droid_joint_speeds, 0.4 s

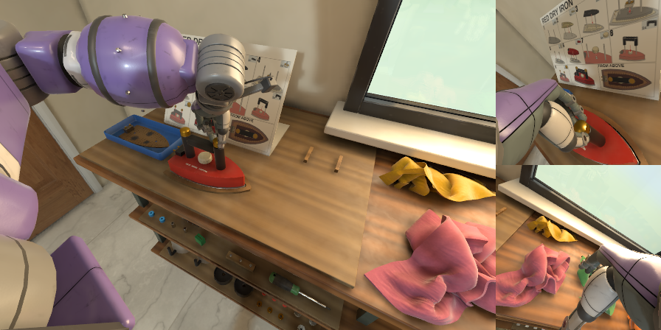R joints 98 60 -44 134 63 -100 60, 462 -202 218, 0 0 -100, 100 0 0, 96, tips 15 -12 123, 21 106 124, 4 106 125, -13 107 122. L joints 141 76 -109 126 59 -102 113, 447 383 147, 0 0 -100, -39 -92 0, 17, tips 15 -29 124, 24 -61 126, 6 -61 125, -10 -41 62. Torso joints 333. Base. Head 41 43. Camera 175 54 458, 55 48 -68, 65 -76 0

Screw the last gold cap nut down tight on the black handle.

[0.00, 0.00, 0.00, 0.00, 0.00, 0.00, 0.00, 0.00, 0.000, 0.000, 0.000, 0.000, 0.000, 0.000, 0.000, 0.000, 0.000, 0.000, 0.000, 0.000, -0.08, 0.71, 0.19, 0.05, 0.17, 1.33, -2.35, 0.98, 0.000, 0.000, 0.000, 0.000, 0.000, 0.000, 0.000, 0.000, 0.000, 0.000, -0.003, -0.008, 0.000, 0.000, 0.000, 0.000, 0.00, 0.00]
